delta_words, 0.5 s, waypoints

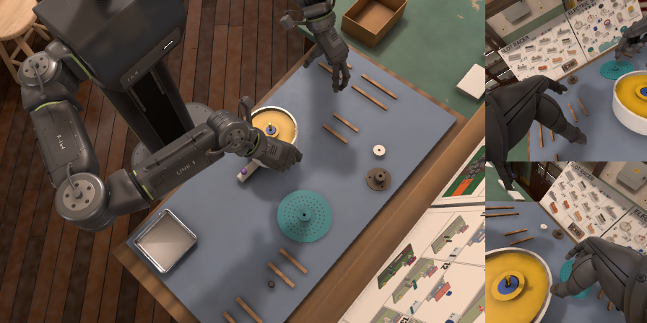R -1 908 375, 7 98 21, 94 1 -35, 37, tips 13 5 104, 12 73 105, 6 37 62, -9 35 54, -19 34 48. L 97 865 554, -20 96 -21, -72 -1 69, 81, tips 12 10 103, 20 -87 105, 6 -90 105, -8 -34 56, -18 -33 50. Base. Camera 1904, -10 92 37, 99 11 0

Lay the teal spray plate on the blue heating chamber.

R right 39 down 21 near 103 tipnear 2 tipleft 1 open 1t500500500i500500500m500500500r500499501l501500502 L right 0t500500500i500498499m500500500r500500499l500500500 B500500500
